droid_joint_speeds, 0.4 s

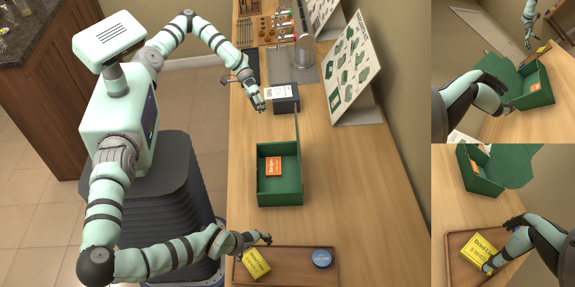R joints 7 96 -27 121 84 -29 12, 394 -359 86, 4 1 -100, 85 53 4, 81, tips 13 -9 104, 18 87 105, 3 87 105. L joints 55 84 -64 122 123 -17 -39, 438 162 172, 21 -38 -90, -40 81 -43, 28, tips 13 -20 104, 18 -60 105, 3 -60 105. Torso joints 257. Base. Camera 490 -917 1116, -15 69 -71, 98 4 -18

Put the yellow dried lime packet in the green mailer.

[-0.03, 0.04, 0.00, -0.01, 0.03, 0.06, -0.06, 0.00, 0.000, 0.000, 0.000, 0.000, 0.000, 0.000, 0.000, 0.000, 0.000, 0.00, 0.00, 0.00, 0.00, 0.00, 0.00, 0.00, 0.65, 0.000, 0.000, 0.000, 0.000, 0.000, 0.000, 0.000, 0.000, 0.000, 0.000, 0.000, 0.000, 0.000]
